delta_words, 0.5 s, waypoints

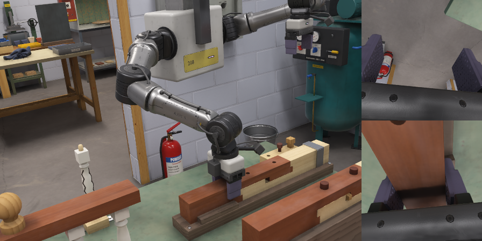R 80 539 884, 0 100 0, 53 0 -85, 50. L 402 269 1350, 0 100 0, -73 0 -69, 94. Base. Camera 609, -3 35 94, 100 8 0

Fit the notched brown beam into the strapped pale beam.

R right 2 down 1 away 1 open 18 L right 1 B500500500
